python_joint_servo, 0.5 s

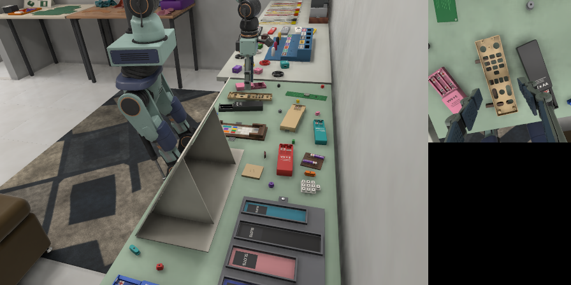R joints 0 37 -12 118 17 27 -19, 445 -78 84, -1 0 -100, -11 -99 0, 70. Torso joints 417. Base. Camera 462 -1264 588, -13 82 -56, 99 11 -6
arm.servo_j([0.005, 0.640, -0.215, 2.060, 0.289, 0.476, -0.324])
arm.gripper.move(0.070)
torso.move(0.417)
base.move(0.000, 0.000, 0.000)

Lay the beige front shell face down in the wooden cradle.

arm.servo_j([0.012, 0.663, -0.206, 2.053, 0.298, 0.458, -0.326])
